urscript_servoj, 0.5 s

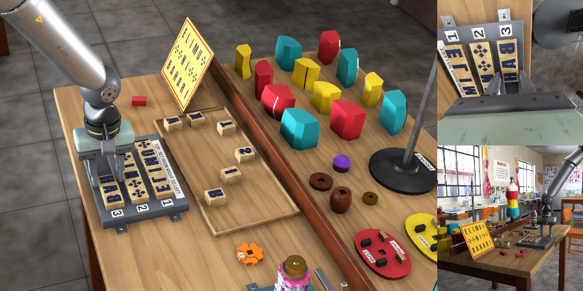R joints -24 23 -5 126 3 32 107, 417 138 823, 0 0 -100, -100 0 0, 41. Torso joints 447. Base. Camera 277 -789 1643, 30 73 -62, 94 -34 5
servoj([-0.4223, 0.3949, -0.0806, 2.1961, 0.0602, 0.5558, 1.8656])
rq_move(160)
set_torso([0.447])
set_base([0.000, 0.000, 0.0000])

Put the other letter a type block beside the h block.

servoj([-0.4707, 0.4307, -0.0809, 1.9995, 0.0532, 0.7144, 1.9172])
rq_move(147)
